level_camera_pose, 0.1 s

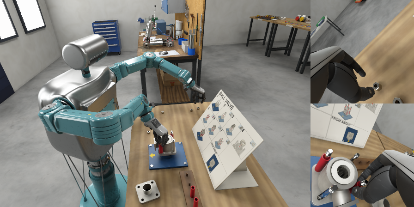R -7 622 681, 0 100 0, 75 0 -66, 4, tips 16 33 124, 16 59 125, 7 45 62. L 271 680 1152, 0 100 0, -100 0 0, 16, tips 15 -25 124, 15 -69 125, 6 -43 74. Base. Camera 740, -3 51 86, 100 5 0
R498656420500600500575500434004t500500500i500500500m500500500 L568670538500600500400500500016t500500500i500500500m500500500 B500500500

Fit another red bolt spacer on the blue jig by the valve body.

R498656420500600500575500434001t499500500i500499500 L568670538500600500400500500017
